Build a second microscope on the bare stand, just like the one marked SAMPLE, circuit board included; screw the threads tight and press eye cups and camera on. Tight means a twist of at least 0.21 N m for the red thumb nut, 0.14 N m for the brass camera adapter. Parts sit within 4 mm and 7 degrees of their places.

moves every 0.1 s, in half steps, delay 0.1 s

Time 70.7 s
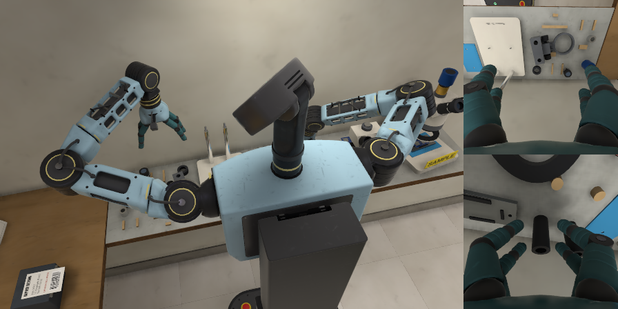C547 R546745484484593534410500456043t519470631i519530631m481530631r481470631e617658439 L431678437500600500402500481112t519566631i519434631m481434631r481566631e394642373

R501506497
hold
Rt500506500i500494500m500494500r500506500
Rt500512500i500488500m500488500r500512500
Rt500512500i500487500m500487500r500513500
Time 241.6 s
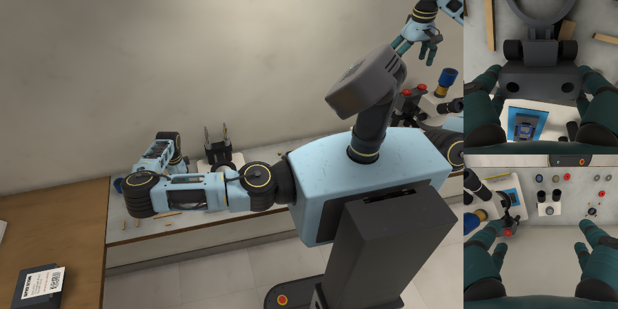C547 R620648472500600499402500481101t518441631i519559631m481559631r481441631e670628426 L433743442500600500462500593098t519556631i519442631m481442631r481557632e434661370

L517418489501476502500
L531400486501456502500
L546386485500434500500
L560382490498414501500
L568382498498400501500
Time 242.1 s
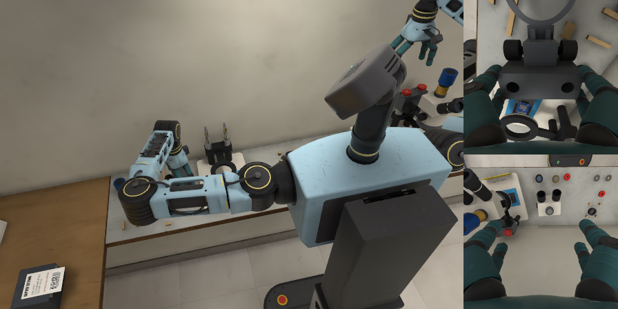C547 R620648472500600499402500481101t518441631i519559631m481559631r481441631e670628426 L437727441500600501444499583098t519556631i519442631m481442631r481557632e434661364

L573384512498392501500
L574386526500388500500e500472545
L573390541500392500500e501460566
L572394557498400501500e505444581
L569402572497418499500
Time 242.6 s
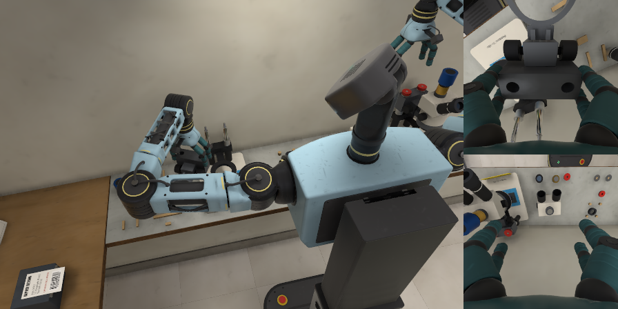C547 R620648472500600500402500481101t518441631i519559631m481559631r481441631e670628426 L450705443500600501403500523098t519556631i519442631m481442631r481557632e434657368

L565408585498440501500
L559418596500462500500
L555428603
L546446602
L538464592
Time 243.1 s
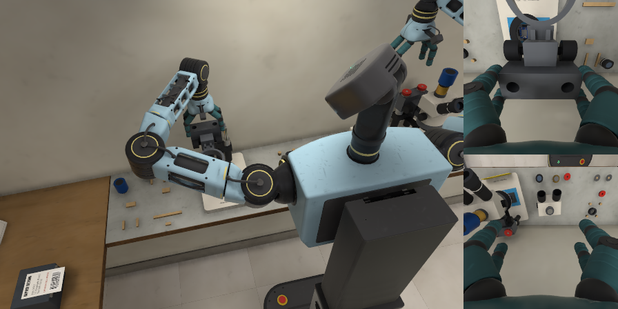C547 R620648472500600500402500481101t518441631i519559631m481559631r481441631e670628426 L461690459500600500402500482098t519556631i519442631m481442631r481557632e438645389

L527484573
L518500549
L510506526
L503504509
hold
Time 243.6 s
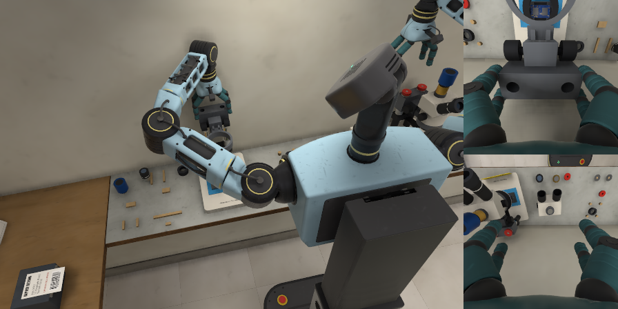C547 R620648473500600499402500481101t518441631i519559631m481559631r481441631e670628426 L468685475500600500402500480098t519556631i519442631m481442631r481557632e445641403

hold
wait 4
L502494495
L502494495497500499500
hold
hold
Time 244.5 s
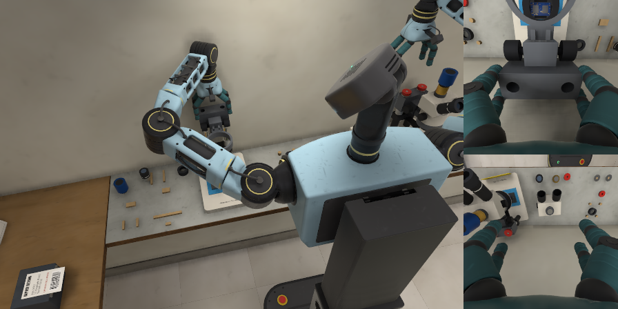C547 R620648472500600499402500481101t518441631i519559631m481559631r481441631e670628426 L468686476500600501402500481098t519556631i519442631m481442631r481557632e445641403

hold
hold
L500496496
L500500496498500501500
L500504496
L500506496
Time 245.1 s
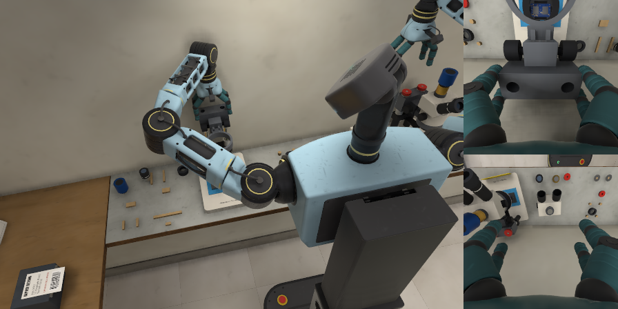C547 R620648472500600499402500481101t518441631i519559631m481559631r481441631e670628426 L468687476500600500402500481098t519556631i519442631m481442631r481557632e445641403

L500506496
L500506496497500499500r500442492
L502508495
L503508497
L503508497e501500504
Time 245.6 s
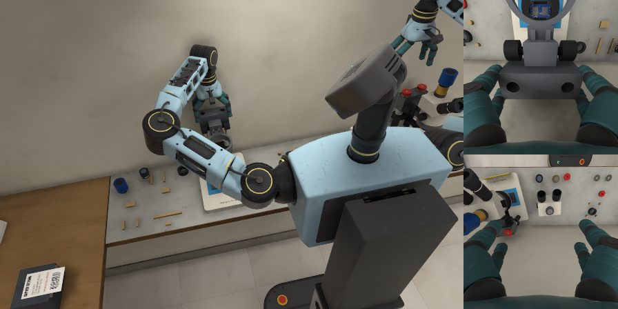C547 R620648472500600499402500481101t518441631i519559631m481559631r481441631e670628426 L468690476500600499402500481098t519556631i519442631m481442631r481557632e445642403

L501506497e501500502
L500506496e501500502
L500508496e501502502
L500508496e503498501
L501506497e503498503
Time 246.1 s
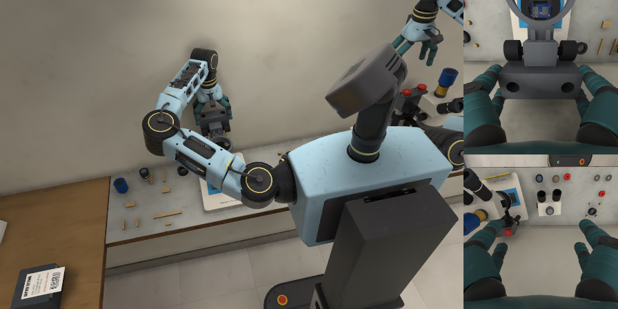C547 R620648472500600499402500481101t518441631i519559631m481559631r481441631e670628426 L468692476500600499402500481098t519556631i519442631m481442631r481557632e444643403

L503504497
L503504497
hold
hold
hold
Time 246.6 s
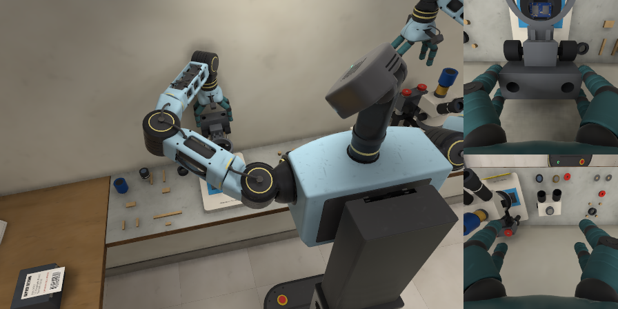C547 R620648472500600499402500481101t518441631i519559631m481559631r481441631e670628426 L468695476500600499402500481098t519556631i519442631m481442631r481557632e444643403

hold
L500498496
L500504496
L500516496
L500526496
L500540496
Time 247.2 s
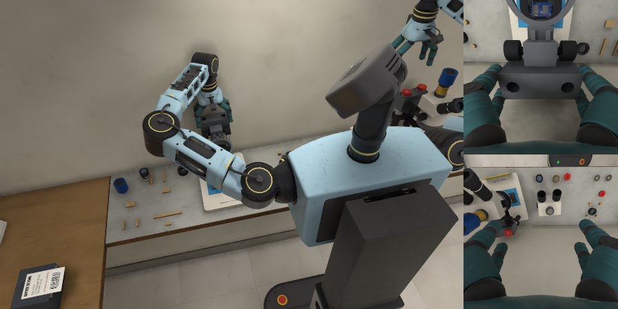C547 R620648472500600499402500481101t518441631i519559631m481559631r481441631e670628426 L468696476500600499402500481098t519556631i519442631m481442631r481557632e444644403

L500548496
L500548496
L500542496
L500530496
L500518496
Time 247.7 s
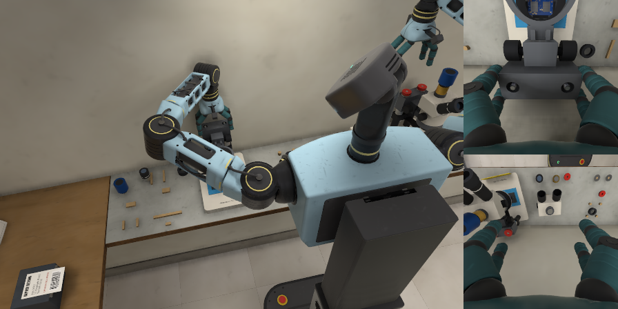C547 R620648472500600499402500481101t518441631i519559631m481559631r481441631e670628426 L468706476500600499402500481098t519556631i519442631m481442631r481557632e443647403

L500508496
hold
hold
hold
L500500496500500500500t500479502i500532502m500532502r500470502
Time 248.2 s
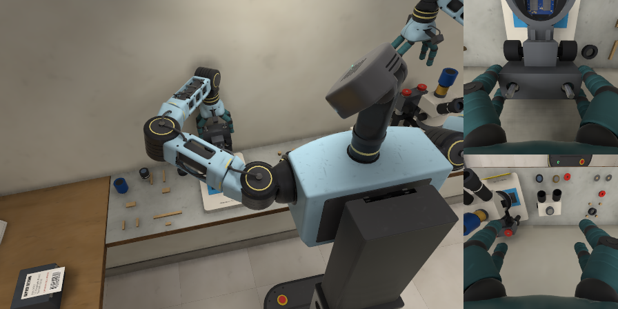C547 R620648472500600499402500481101t518441631i519559631m481559631r481441631e670628426 L468709476500600499402500481098t519556631i519442631m481442631r481557632e443648403

Lt500501500i500501500m500501500r500500501
Lt500502500i500498500m500498500r500502500
Lt500504500i500496500m500496500r500503500
Lt500508500i500494500m500494500r500505500
Lt500508500i500495500m500495500r500506500
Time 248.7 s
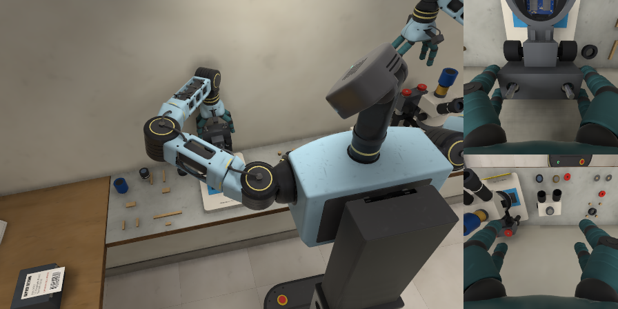C547 R620648472500600499402500481101t518441631i519559631m481559631r481441631e670628426 L468709476500600499402500481104t519559631i519439631m481439631r481560632e443648403

Lt500504500
Li500499500m500499500
hold
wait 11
L501490497
L501480497
